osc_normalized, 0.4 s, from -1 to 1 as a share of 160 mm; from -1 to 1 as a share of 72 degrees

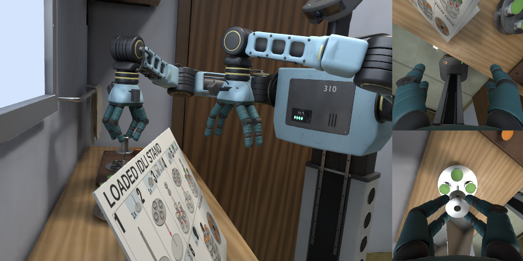R 569 -286 218, 0 1 -100, -100 -1 0, 27, tips 19 -22 131, 19 21 131, -19 20 131, -19 -21 131. L 408 -58 246, 0 0 -100, 0 -100 0, 112, tips 19 66 131, 19 -66 131, -19 -66 131, -19 66 131. Base. Camera 1002 455 386, -67 -72 -17, -74 67 7

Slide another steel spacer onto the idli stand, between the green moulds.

[0.004, -0.002, -0.153, 0.000, 0.000, 0.000, 0.79, 0.000, 0.000, 0.000, 0.000, 0.000, 0.000, 0.000, 0.000, 0.000, 0.000, 0.000, 0.000, 0.000, 0.000, 0.000, 0.000, 0.000, 0.000, -1.00, 0.000, 0.000, 0.000, 0.000, 0.000, 0.000, 0.000, 0.000, 0.000, 0.000, 0.000, 0.000, 0.000, 0.000, 0.000]
